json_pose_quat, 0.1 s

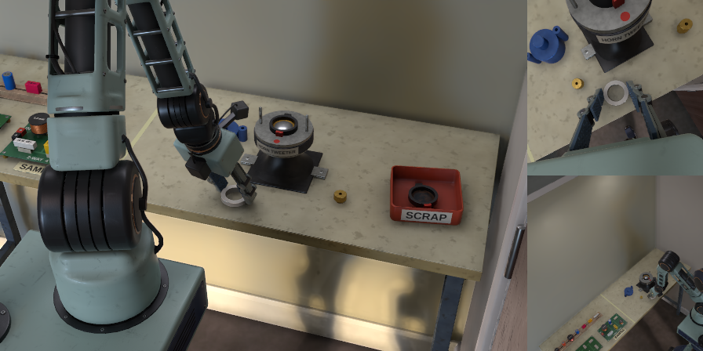R 449 -16 32, 40 -11 -91, -26 -97 0, 53. Base. Camera -527 -402 944, 72 24 -64, 30 -95 -2
{"arm": {"position": [0.449, -0.016, 0.032], "rotation": [0.027, 0.969, -0.128, 0.210], "gripper": 0.053}, "base": [0.000, 0.000, 0.000]}

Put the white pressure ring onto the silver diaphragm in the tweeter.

{"arm": {"position": [0.449, -0.016, 0.061], "rotation": [0.032, 0.966, -0.149, 0.209], "gripper": 0.045}}
